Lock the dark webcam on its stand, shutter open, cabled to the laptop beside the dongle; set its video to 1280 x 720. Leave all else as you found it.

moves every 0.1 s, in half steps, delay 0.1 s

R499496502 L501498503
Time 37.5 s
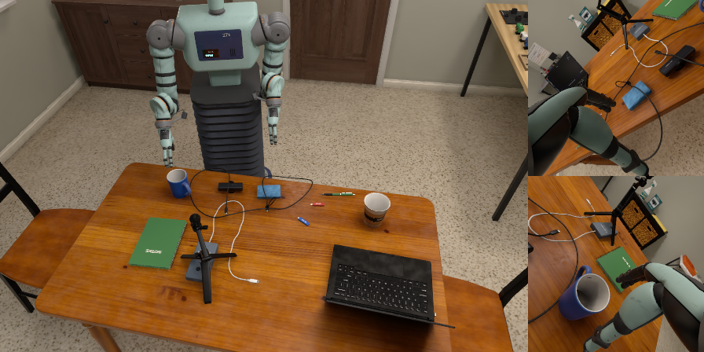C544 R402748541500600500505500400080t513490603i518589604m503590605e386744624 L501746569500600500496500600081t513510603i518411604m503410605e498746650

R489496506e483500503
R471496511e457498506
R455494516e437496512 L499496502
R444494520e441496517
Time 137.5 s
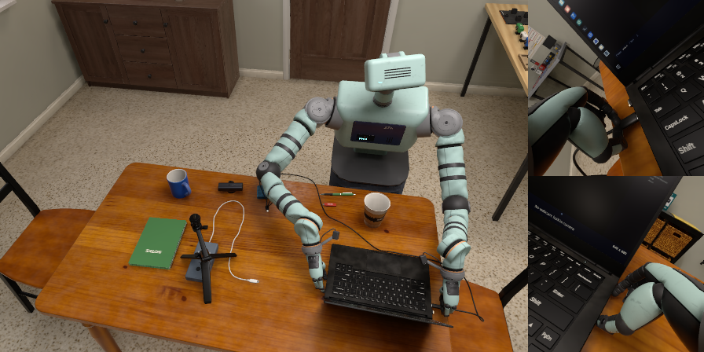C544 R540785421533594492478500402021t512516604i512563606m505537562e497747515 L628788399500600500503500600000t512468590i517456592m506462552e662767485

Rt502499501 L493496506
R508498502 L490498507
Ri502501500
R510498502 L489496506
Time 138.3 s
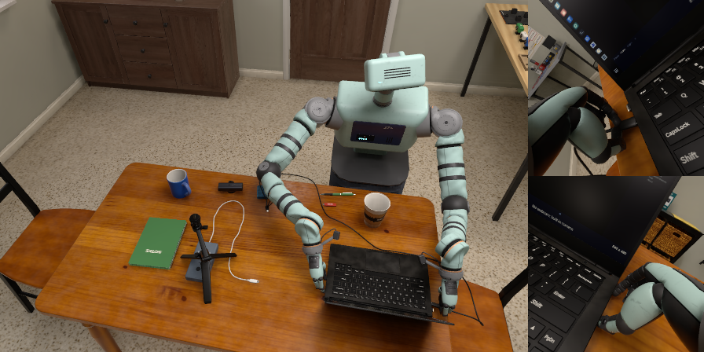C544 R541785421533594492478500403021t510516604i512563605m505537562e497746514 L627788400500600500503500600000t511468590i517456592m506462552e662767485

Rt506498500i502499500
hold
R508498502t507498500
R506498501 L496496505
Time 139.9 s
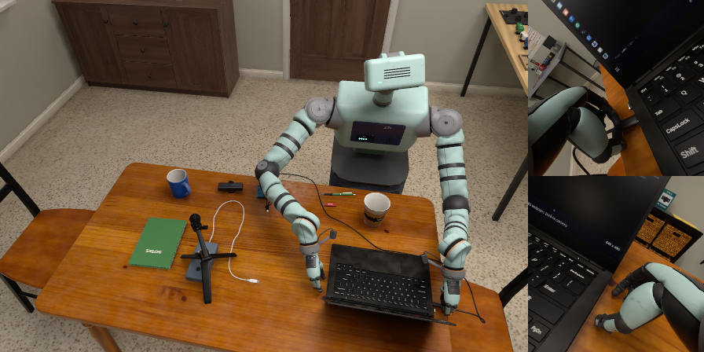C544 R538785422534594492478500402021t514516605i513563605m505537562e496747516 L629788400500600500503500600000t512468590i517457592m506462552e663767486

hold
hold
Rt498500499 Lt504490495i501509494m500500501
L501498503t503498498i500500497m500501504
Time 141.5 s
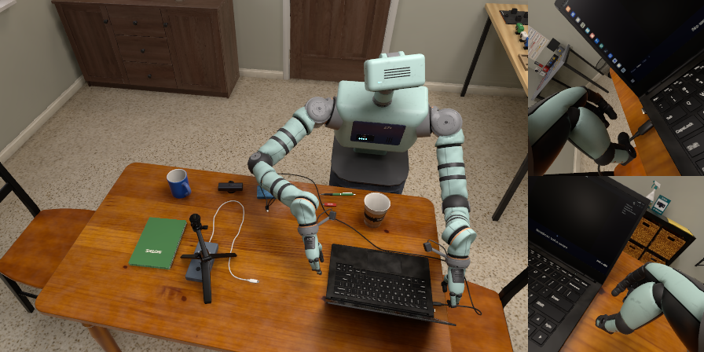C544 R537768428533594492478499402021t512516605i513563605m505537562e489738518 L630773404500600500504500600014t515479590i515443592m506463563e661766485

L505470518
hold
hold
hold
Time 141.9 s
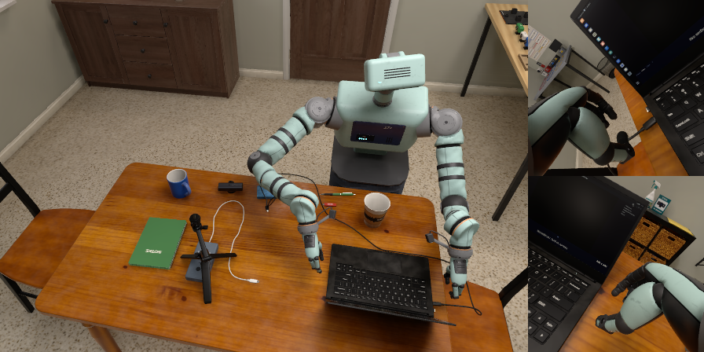C544 R537768428534594492478500402021t512516605i513563605m505537562e489738518 L631770406500600500503500600013t515478590i515443592m506463563e660766485

R501490503 L501492503
R501478503e507484499 L500478504497500501500e496480503
R503462504e514468504 L500462504e491460509
R502448505497500501500e517456506 L502450505e488442512
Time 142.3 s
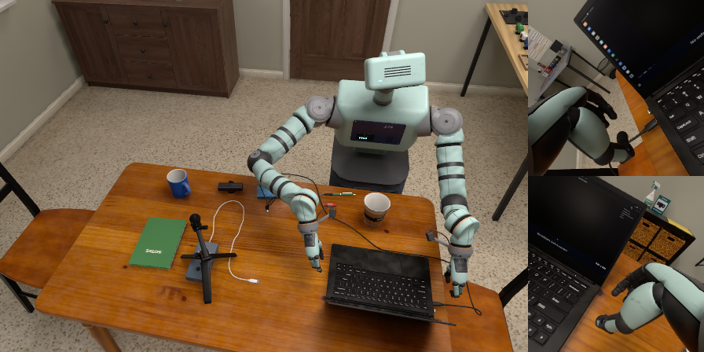C544 R537762428534594492478499402021t512516605i513563605m505537562e490734519 L631764406500600499503501600013t515478590i515443592m506463563e659762486

R502444505e519454507 L502444505e486438511
R501446503e521456503 L501444503e487436509
R502456501e521458503 L500454500e493440510
R500460500e520458505 L499460502e497444512
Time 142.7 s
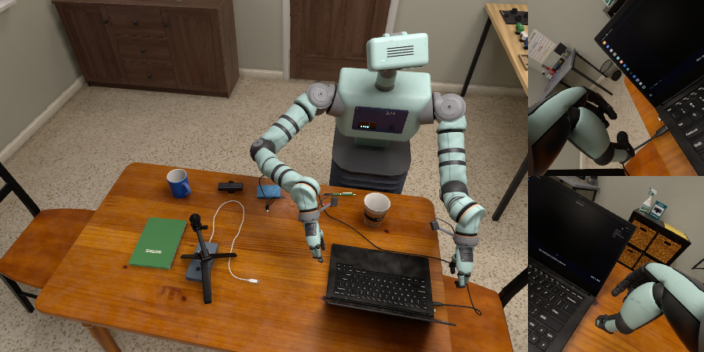C544 R537752429533594491478499402021t512516605i513563605m505537562e493724521 L631754406500600499503501600013t515478590i515443592m506463563e657749488

R501460503e520460505 L501460503e497444512
R500458504e520460505 L501458503e498442510
R501456503e521458503 L501456503e496442509
R502460501e521460503 L501460503e496444509
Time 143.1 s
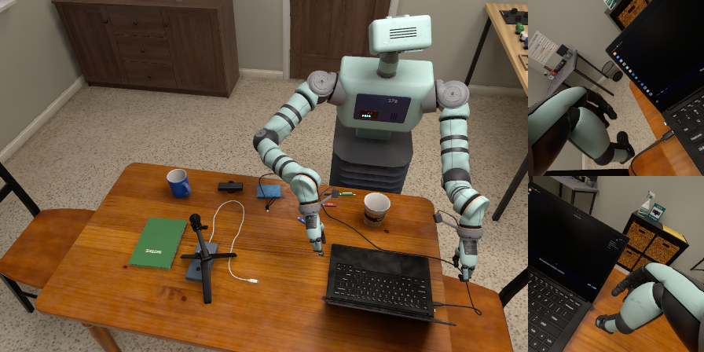C544 R537743429533594491478499402021t512516605i513563605m505537562e496714523 L631745406500600499503501600013t515478590i515443592m506463563e656737491

R502462501e521462503 L501462503e496444509
R499460502e521462503 L501462503e494442508
R501460503e522460501 L502460501e492440507
R501466503502500501500e523462502 L501466503500500500500e494442508
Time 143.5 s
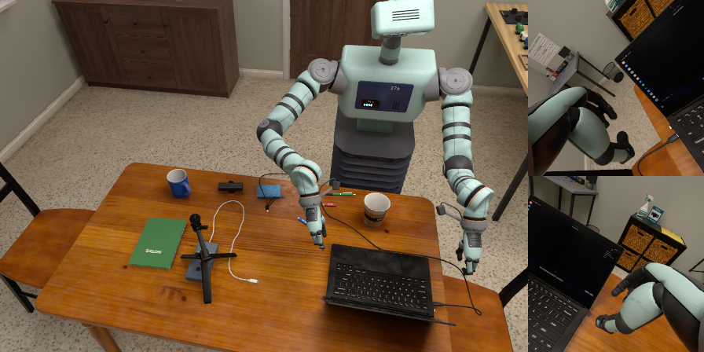C544 R537735428533594491478499402021t512516605i513563605m505537562e500705524 L631737406500600499503501600013t515478590i515443592m506463563e654724493

R501476503e523470502 L499476502e494448508
Re518488500 Le491470505
R500498500 L501498503500500500500
hold
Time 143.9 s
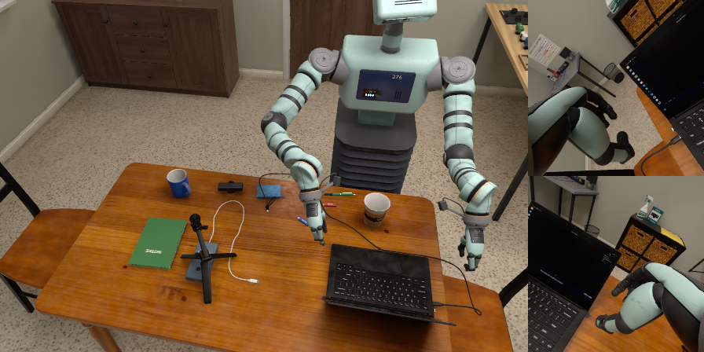C544 R537733429533594493478500402021t512516605i513563605m505537562e503702525 L631735406500600500503500600013t515478590i515443592m506463563e653718495

L500494500
L501492503500500500500
hold
Lt500500501i499499502m500500501
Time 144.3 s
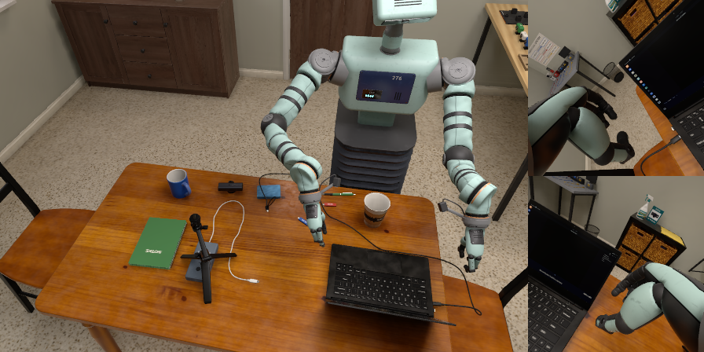C544 R537733428533594492478500402021t512516605i513563605m505537562e503702525 L631735406500600500503500600013t515478590i515443592m506463563e653718495

Lt500506507i499492509m499499511
Lt500518513i501480513m498491528
Lt499527512i502473510m498465539
Lt500525506i504478503m499454530
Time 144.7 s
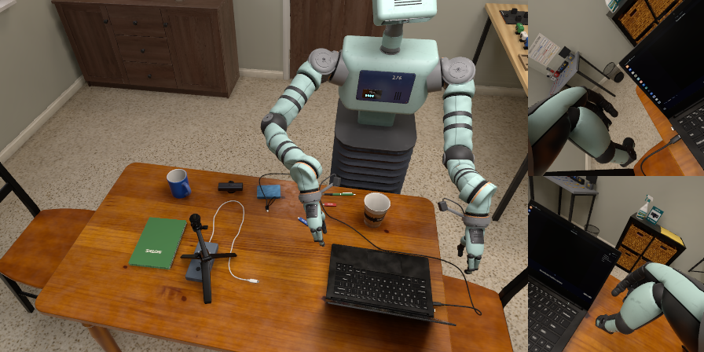C544 R537733428533594492478500402021t512516605i513563605m505537562e503702525 L631735406500600500503500600044t514495604i515422605m504454592e653718495

Lt498515500m500458514
Lt499507498m500476501
Lt499503499m500490499
hold
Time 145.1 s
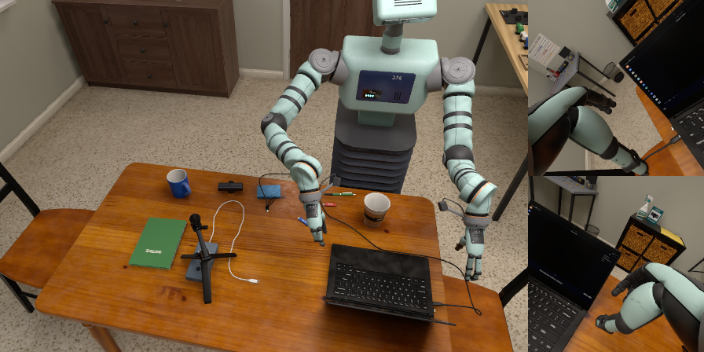C544 R537732428533594492478500402021t512516605i513563605m505537562e503702525 L631735406500600500503500600081t513510603i517412605m503411605e653718495

hold
Rt500497500i500504501m500500504 Lm500499500
Rt500489501i501513502m499502518
Rt500480500i503521500m498519535
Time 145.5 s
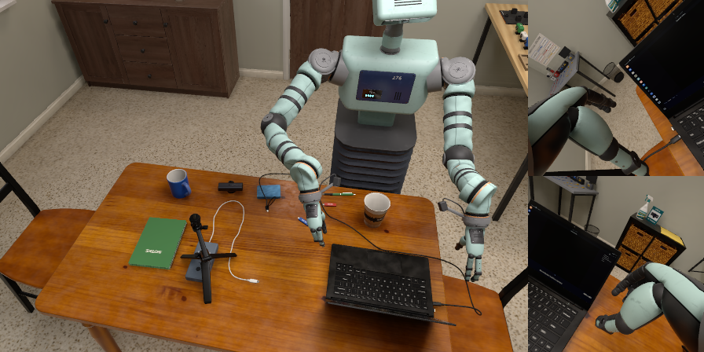C544 R537732428533594492478500402027t512512605i513568607m505536569e503702525 L631735406500600500503500600081t513511603i517412605m503411605e653718495

Rt500478498i503519498m498546537
Rt500484497i504513497m499545523
Rm500531508
Rm500516500
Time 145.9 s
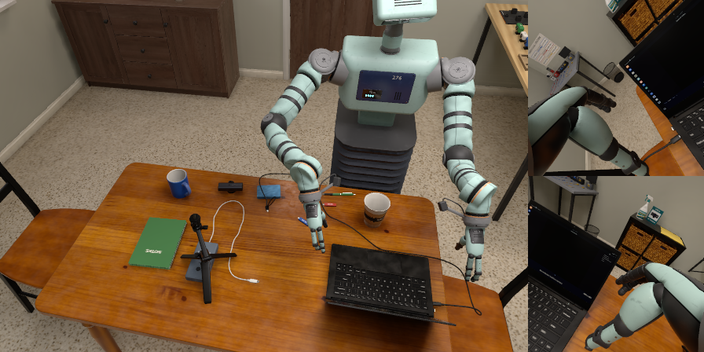C544 R537732428533594492478500402080t512491603i517587605m503583606e503702525 L631735406500600500503500600081t513511603i517412605m503410605e653718495

hold
hold
hold
hold
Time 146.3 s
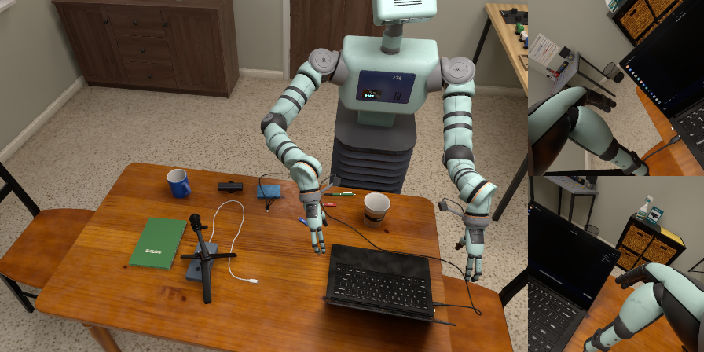C544 R537732428533594492478500402080t512490603i518587605m503589605e503702525 L631735406500600500503500600081t513511603i517412605m503410605e653718495

hold
hold
R508492515493494501500t500501501i500501500m500499500 L498498528498496504500t500498501i500501500m500502500e510518511
R517488530483488503500i501500500 L495500557498492508500t500494501i500503501m500503500e521542525
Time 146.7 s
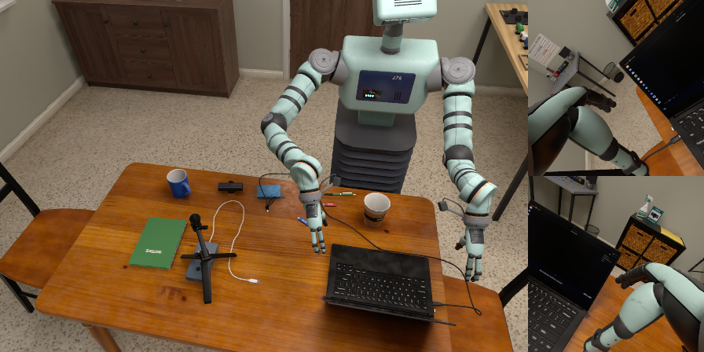C544 R538732429533594491480498402080t512490603i518588605m503589605e502702526 L630735408499600499502501600081t513510603i517413605m503411605e654720496

R523484541478484505500i500499500 L493502581499490511500i500504500m500505500e530556536
R526484548474482503500t500502501m500498500 L491502595500488513500t500495501i500503500m500505500e535558543
R528482549471480504500 L488504600499486515500i500501499m500505500e535554547
R529484547473478505500t500502501i500499501m500498500 L488504600501486516500t500496500i501501499m500505500e527548550
